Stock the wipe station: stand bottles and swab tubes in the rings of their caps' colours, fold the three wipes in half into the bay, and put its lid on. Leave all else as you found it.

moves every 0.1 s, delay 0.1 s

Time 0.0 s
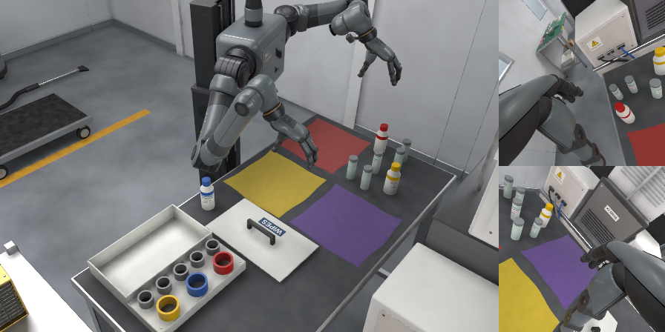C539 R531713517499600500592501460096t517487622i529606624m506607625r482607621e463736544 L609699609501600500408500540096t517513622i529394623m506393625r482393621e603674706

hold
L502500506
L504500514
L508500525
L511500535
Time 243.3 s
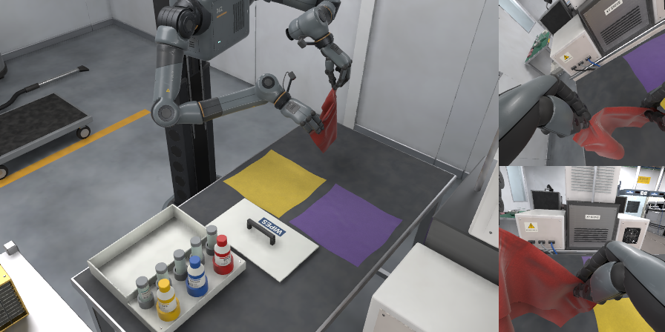C539 R554727571560580509543477413000t516539624i524553625m506550626r486543556e428712571 L570698593501600500413501550000t515457623i524449624m506449625r486457556e571669692

R495489494495488506500 L492500504501499500500e500501500
R495490495495488506500 L492500504501499501500e499503499
R495490494494487507500 L492500504500498501500e499502499
R495490494494487507500 L492501503500498500500
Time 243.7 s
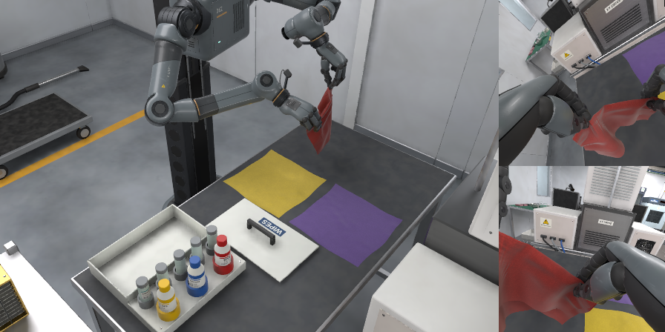C539 R551724568550586512560476424000t516540624i524553625m506550626r486543556e426703561 L567698595501600501412500548000t515457623i524449624m506449625r486457556e571669693

R495489495495488507500 L492501503
R495489495495488507500 L492501503500499500500
R496489495495487506500 L492501504500498500500
R496490495494487506500 L492501504500498500500
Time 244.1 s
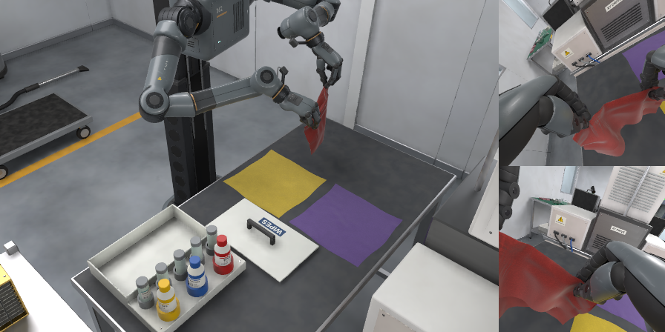C539 R549719566538591513576477439000t515540624i524553625m506550626r486543556e425692552 L563698596501600500411500546000t515456623i524449624m506449625r486457556e571669692

R496490495494488507500 L492501503500498500500
R496489496495488507500 L491501502
R496489496495488507500 L491501502500499500500
R496489496494487507500 L491501502500498500500
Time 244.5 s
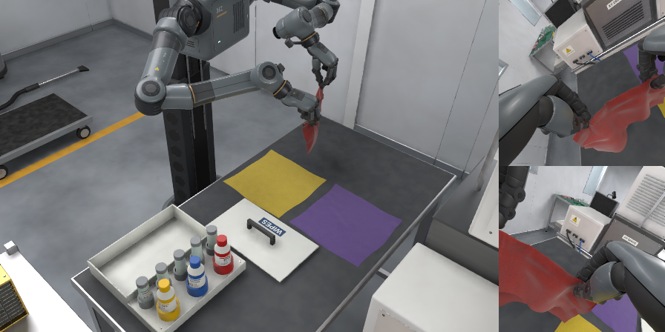C539 R546715563525596512589482458000t515540624i524553625m506550626r486543556e425677544 L559699598501600500410501544000t515456623i524449624m506449625r486457556e570671691

R496489497494487506500 L492501503
R496489497495488506500 L492501503501499500500
R496489497495488507500 L491501502500498500500
R496490497495487507500 L491501501500498500500e501497497
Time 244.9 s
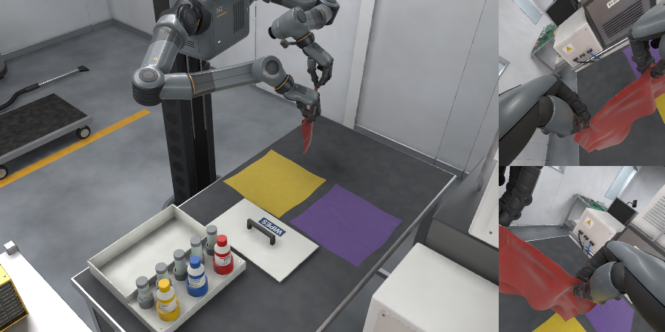C539 R544710562514599508597488477000t515540624i524553625m506550626r486543556e426667540 L556699599501600501409500541000t515456623i524449624m506449625r486457556e570672690

R496490497495488507500 L491502501e502493497
R496490498495489506500 L493502501500499500500e502492497
R497491498495490505500 L493502501e502492497
R498493499497493504500 L495501501500499501500e501493497
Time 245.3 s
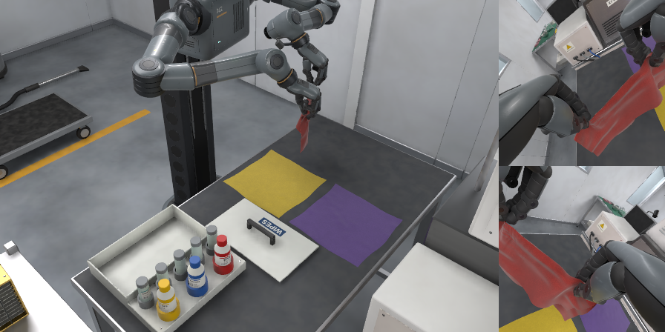C539 R542707560504600503600496494000t515540624i524553625m506550626r486543556e428662539 L552700599501600500408501540000t515456623i524449624m506449625r486457556e570670689

R499495499498495503500 L496501501e501492498
L498500500500499500500
hold
hold
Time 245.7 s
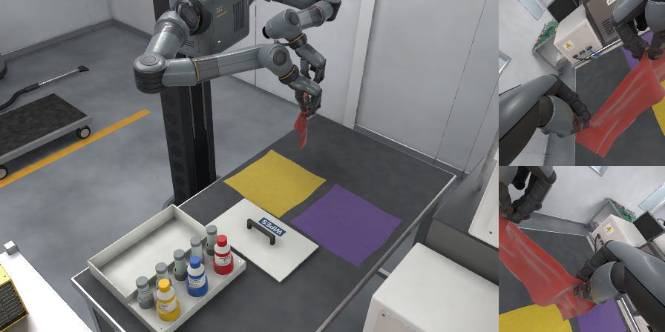C539 R542705560500600499600500502000t515540624i524553625m506550626r486543556e429659538 L551700599500600500408500539000t515456623i524449624m506449625r486457556e571667688

hold
hold
hold
hold
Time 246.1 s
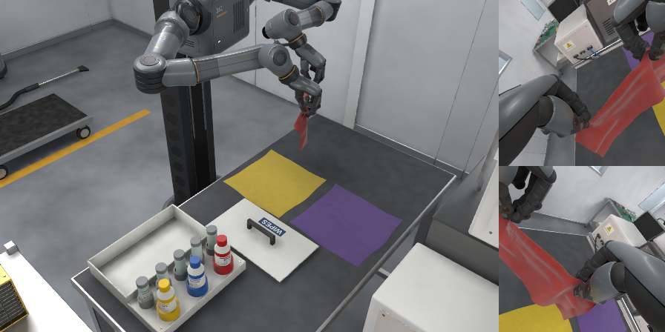C539 R542705560500600499600500502000t515540624i524553625m506550626r486543556e429659538 L551700599501600500408500538000t515456623i524449624m506449625r486457556e571667688

hold
hold
hold
hold
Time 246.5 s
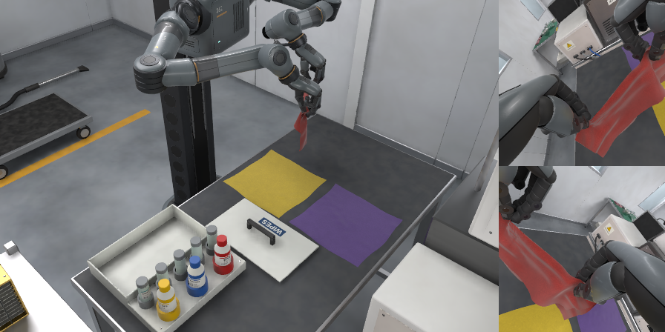C539 R542705560500600499600500502000t515540624i524553625m506550626r486543556e429659538 L551700599500600500408500538000t515456623i524449624m506449625r486457556e571667688

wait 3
B500500503
B500500509
B500500518
B500500526
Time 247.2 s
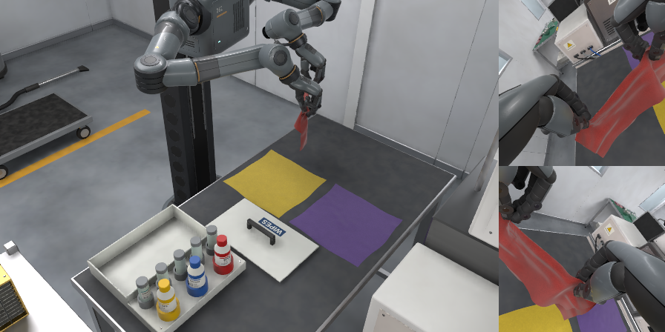C539 R542705560500600499600500503000t515540624i524553625m506550626r486543556e430659538 L551700600501600500407500538000t515456623i524449624m506449625r486457556e571667689

L501500502 B500500534
R501500502 B500500541
B500500548
B500500553
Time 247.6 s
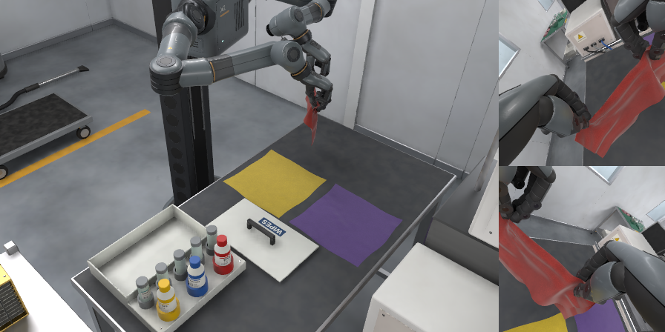C539 R552705569500600499599500512000t515540624i524553625m506550626r486543556e443659536 L557700610501600500404500529000t515456623i524449624m506449625r486457556e568667700

B500500558
L500500501 B500500564
R500499501 B500500569
R500499501499499500500 B500500575
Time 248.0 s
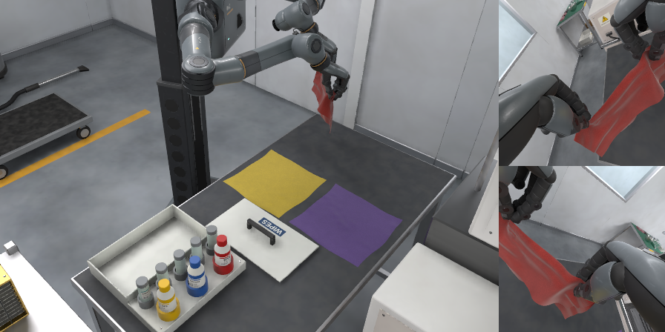C539 R570705591500600499595500531000t515540624i524553625m506550626r486543556e473660537 L567700631500600501400500509000t515456623i524449624m506449625r486457556e558667725

B500500578
R500500501500500500500 B500500581
L500499501 B500500583
B500500584
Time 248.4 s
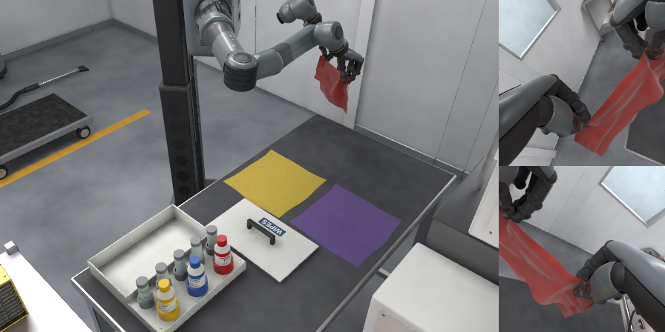C539 R584705620501600499585500553000t515540624i524553625m506550626r486543556e503660546 L572701659500600501401500486000t515456623i524449624m506449625r486457556e541667748

B500500585
B500500585
B500500584
B500500582
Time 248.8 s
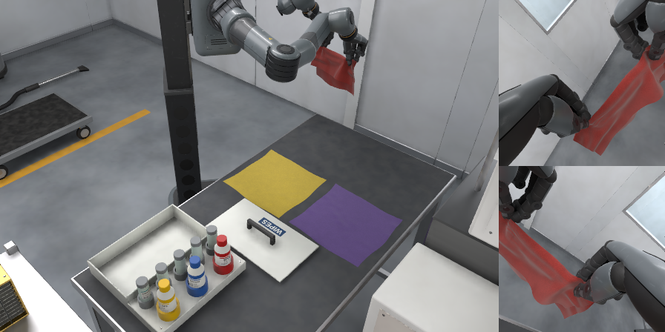C539 R592705650501600499571500571000t515540624i524553625m506550626r486543556e525660557 L571700685500600501407500464000t515456623i524449624m506449625r486457556e524667764

L499500500 B500500580
B500500578
B500500574
B500500569
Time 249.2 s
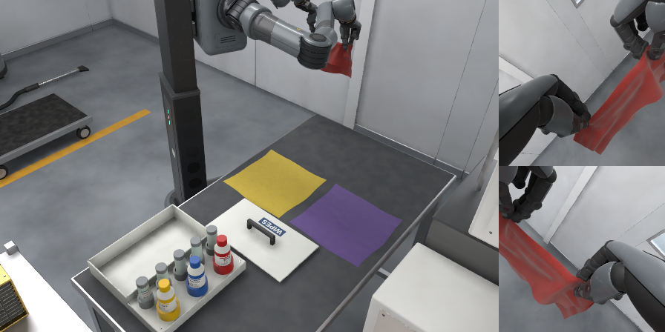C539 R592705684501600499552500585000t515540624i524553625m506550626r486543556e549660578 L563700713500600501418500443000t515456623i524449624m506449625r486457556e499667778

B500500563
L500500499 B500500558
B500500552
R500500499 B500500546
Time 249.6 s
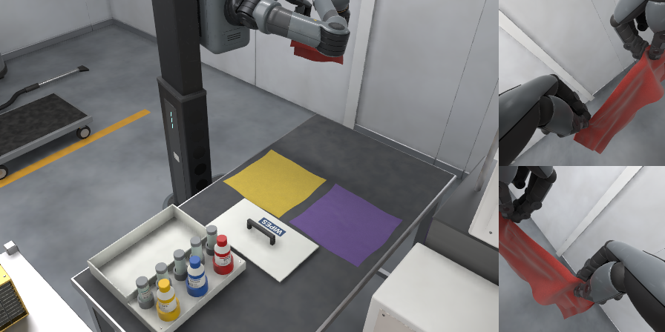C539 R586705710501600500535500594000t515540624i524553625m506550626r486543556e565660598 L552700733500600500430500428000t515456623i524449624m506449625r486457556e477667784

B500500538
B500500531
L501499499 B500500523
R501500498 B500500516
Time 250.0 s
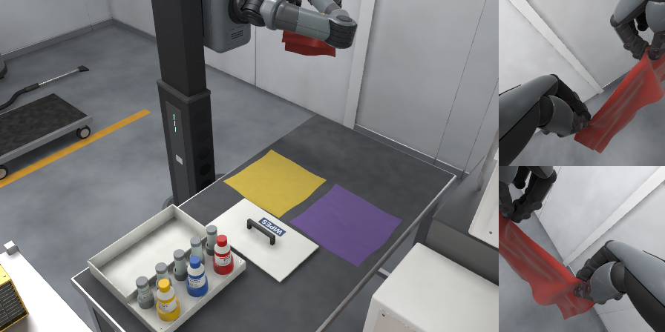C539 R580705726501600500523500597000t515540624i524553625m506550626r486543556e572660612 L544701744500600500440500420000t515456623i524449624m506449625r486457556e463667786

L501500498 B500500508
B497500502
B490500499
B481500499
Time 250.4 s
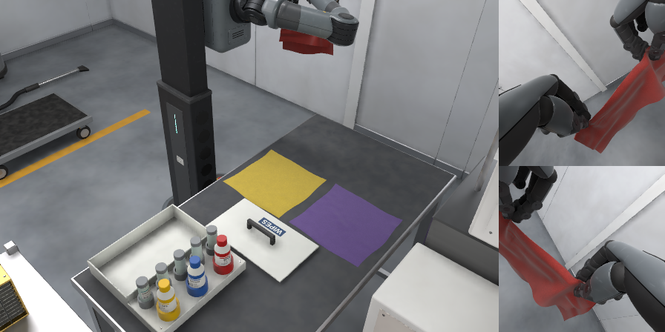C539 R578705729501600500520500598000t515540624i524553625m506550626r486543556e574659615 L542701747500600500442500418000t515456623i524449624m506449625r486457556e459667786

L497498498 B471500500
B462500500
B453500500
R498498498 B447500500
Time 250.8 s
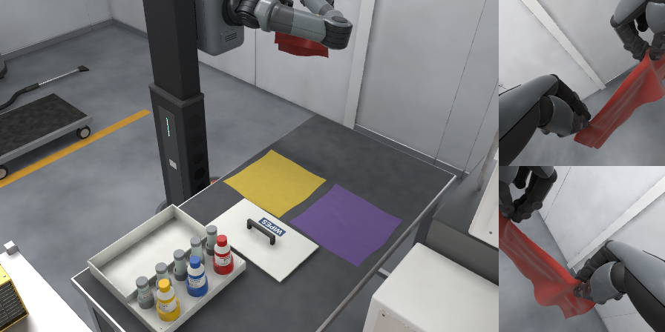C539 R568705719501600500520500598000t515540624i524553625m506550626r486543556e562659603 L532701737500600500442500419000t515456623i524449624m506449625r486457556e447667774

B441500500
B436500501
B433500501
B432500501
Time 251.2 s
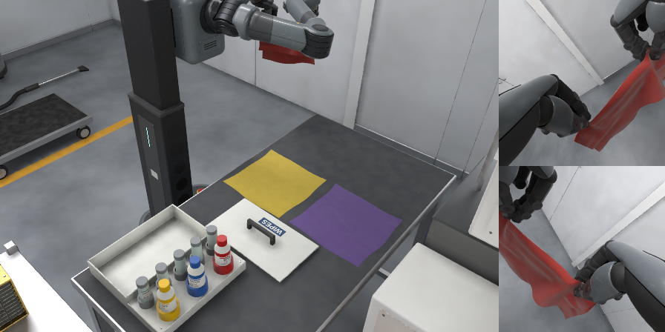C539 R552705703501600500520500598000t515540624i524553625m506550626r486543556e548659589 L516701721500600500442500419000t515456623i524449624m506449625r486457556e433667760

B431500501
B431500501
B434500500
B439500500
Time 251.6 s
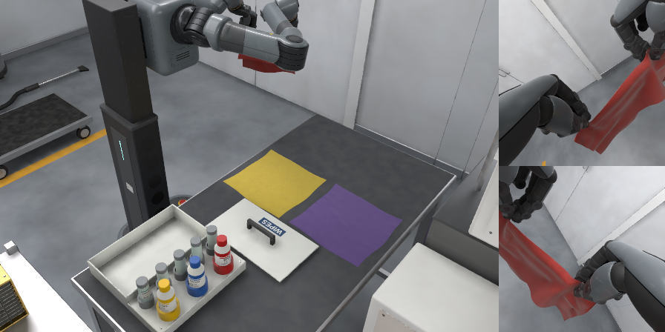C539 R530705683501600500520500598000t515540624i524553625m506550626r486543556e526659568 L494700700500600501442500418000t515456623i524449624m506449625r486457556e411667739

B443500500
B449500501
B457500500
B466500500
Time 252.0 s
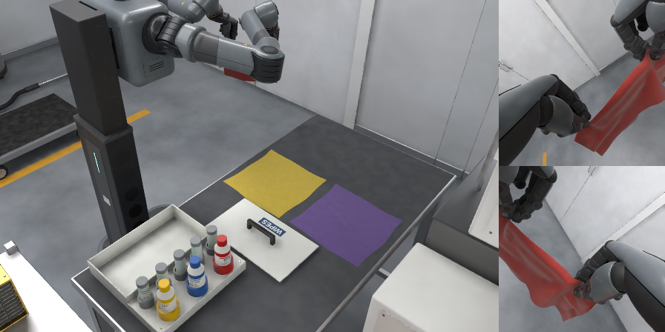C539 R510704663501600500520500598000t515540624i524553625m506550626r486543556e506659548 L474700681500600501442501418000t515456623i524449624m506449625r486457556e391667719

B474500500
B484500500
hold
B499500497
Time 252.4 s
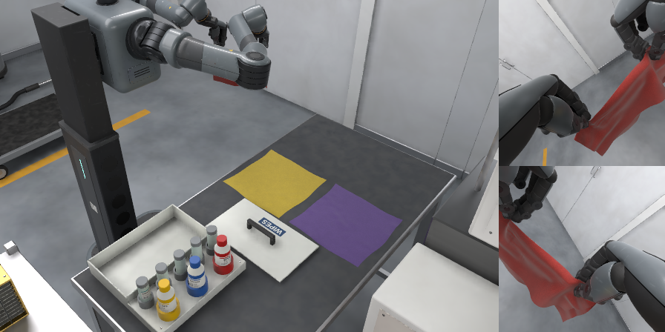C539 R503704656501600500520500598000t515540624i524553625m506550626r486543556e500659543 L467700674500600501442501418000t515456623i524449624m506449625r486457556e385667714

B500500492
B500500485
B500500478
B500500472
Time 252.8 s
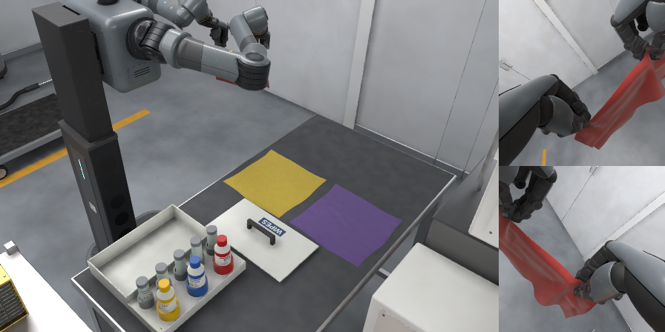C539 R505705655501600500522500598000t515540624i524553625m506550626r486543556e499659540 L469701673500600500441500419000t515456623i524449624m506449625r486457556e387667713

B500500467
R501500499 L501500500 B500500463
L501500500 B500500458
L500500499 B500500452
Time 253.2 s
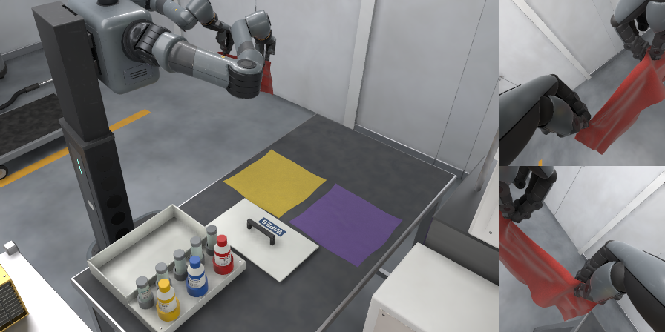C539 R510705642501600500531500595000t515540624i524553625m506550626r486543556e493659529 L476700664500600501433500425000t515456623i524449624m506449625r486457556e399667712

B500500447
R500500499 B500500443
R500500499500501500500 L500500499 B500500439
L500500500500501500500 B500500434
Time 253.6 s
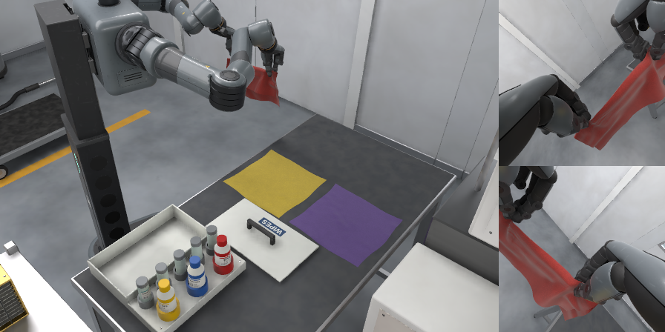C539 R516705621501600500545500589000t515540624i524553625m506550626r486543556e482659512 L486700648500600501423500436000t515456623i524449624m506449625r486457556e417667708

B500500430
B500500427
B500500424
L500500499 B500500421
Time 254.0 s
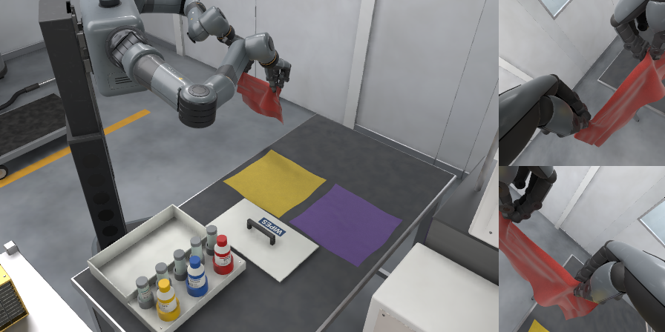C539 R518705592501600499563500578000t515540624i524553625m506550626r486543556e463659493 L494700625500600501411500454000t515456623i524449624m506449625r486457556e439667698

R500500500 B500500417
B500500416
B500500415
L499499500 B500500414
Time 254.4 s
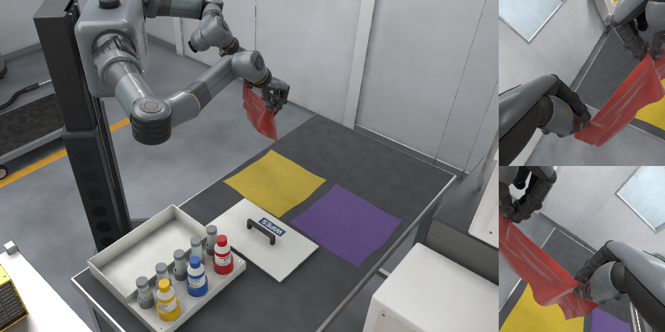C539 R514705559501600499580500560000t515540624i524553625m506550626r486543556e436659476 L498701596500600501403500477000t515456623i524449624m506449626r486457556e462667680

B500500413
B500500412
B500500412
Li499514494 B500500412
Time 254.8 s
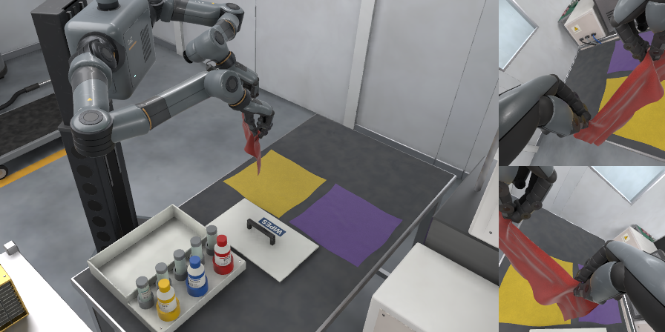C539 R501705526500600499593500538000t515540624i524553625m506550626r486543556e404659465 L495700566500600501400500503000t515456623i524449624m506449626r486457556e481667656

B500500415
B500500416
B500500417
B500500420
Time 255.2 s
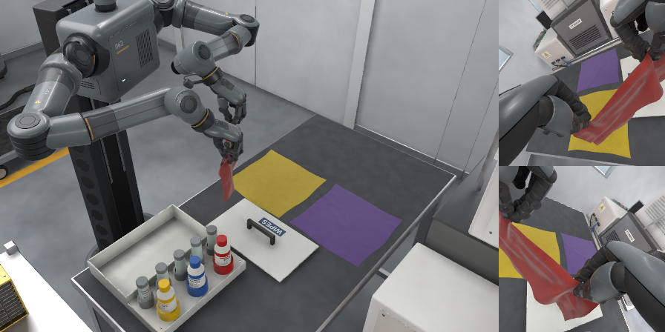C539 R479705497500600499599500513000t516540624i524553625m506549626r486543556e370659463 L484700537500600501404500528000t514456623i524450624m506448626r486457556e494667628

B500500422
B500500426
B500500428
B500500432
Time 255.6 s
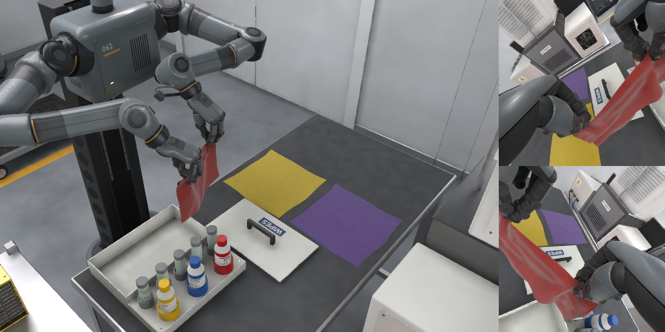C539 R454705477500600499599500490000t516540624i524553625m506549626r486543556e340659469 L468700515501600500413500550000t514456623i524450624m506448626r486457556e498667601

B500500436
B500500442
B500500446
L501500501 B500500450
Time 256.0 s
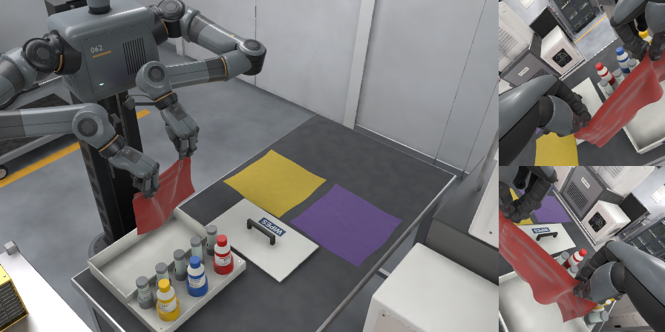C539 R430705465500600499596500471000t516540624i524553625m506549626r486543556e316659479 L450700499501600500424500565000t515454622i524449624m506450625r486457556e497667578

B500500455
B500500461
R501500501 B500500467
B500500472
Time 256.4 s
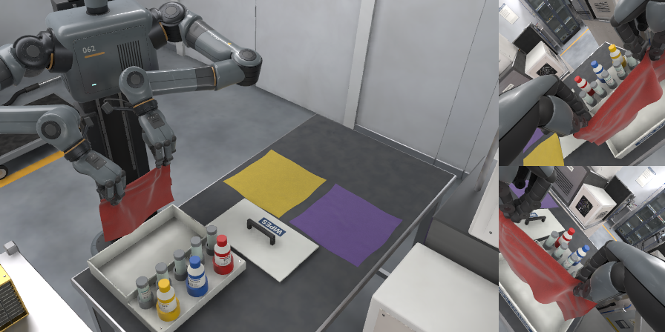C539 R411705459500600499591500458000t516540624i524553625m506549626r486543556e301659489 L437700490501600500434500575000t515454622i524449624m506450625r486457556e494667562

L501500501 B500500478
R501499500 B500500484
L501500501 B500500489
R501500500
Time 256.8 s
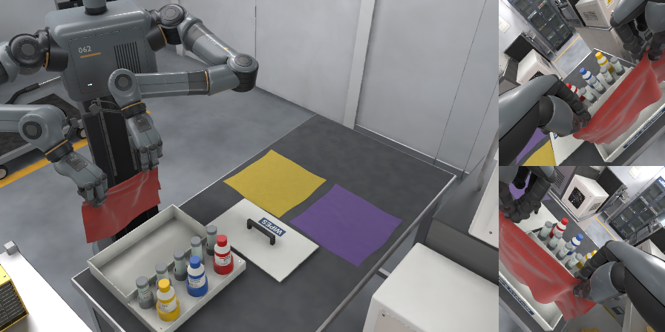C539 R402705457500600499587500451000t516540624i524553625m506549626r486543556e294659495 L429700487501600500440500580000t515454622i524449624m506450625r486457556e492667554

hold
hold
B500500500
hold
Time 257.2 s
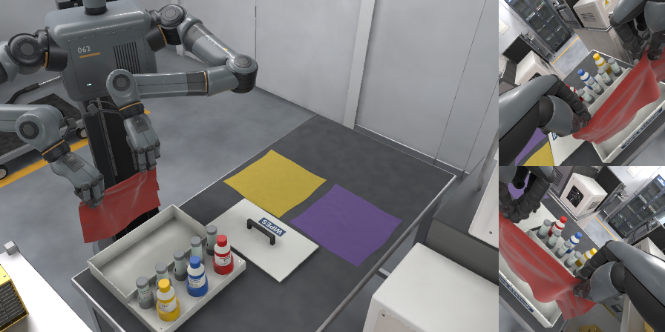C539 R401705457500600499587500451000t516540624i524553625m506549626r486543556e293659495 L429700486501600500440500580000t515454622i524449624m506450625r486457556e491667553

hold
hold
hold
R505508500 L505505500
R509517499501501500500 L510510499
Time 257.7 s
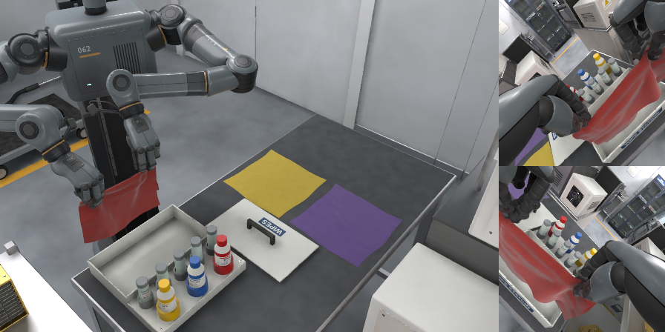C539 R401705457500600499587500451000t516540624i524553625m506549626r486543556e293659496 L429700486501600500440500580000t515454622i524449624m506450625r486457556e491667553

R512521499 L513512499
R512520499501501501500 L513512499
R511520499501502501500 L512512499
R510520500 L510512499500499500500
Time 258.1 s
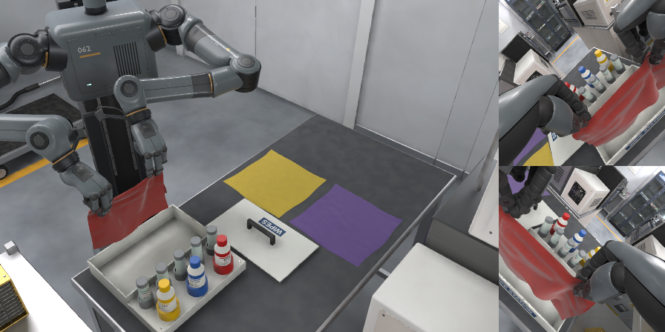C539 R406714457499600501586502449000t516540624i524553625m506549626r486543556e299667493 L434706486501600500441500580000t515454622i524449624m506450625r486457556e495669558

R505524501 L505517500
R499527502 L501523502
R496523504 L497521503
R495519504 L495516505
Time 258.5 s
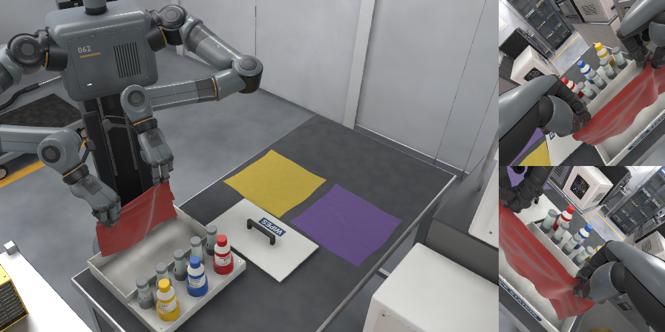C539 R407723457498600501586502449000t516540624i524553625m506549626r486543556e300672494 L436713486501600500440500580000t515454622i524449624m506450625r486457556e495671559

R495516504 L494514506e498504500
R495516504 L494514505
R497513503 L496512503
R499511501 L498510502
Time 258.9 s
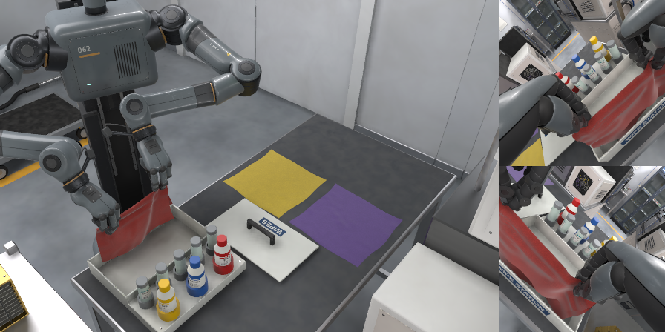C539 R405731459499600501586502448000t516540624i524553625m506549626r486543556e299675496 L434720488501600500440500580000t515454622i524449624m506450625r486457556e494674560

R500509500 L500509501
R500510500 L501510500
R502510499 L503511498
R504511496 L505513495
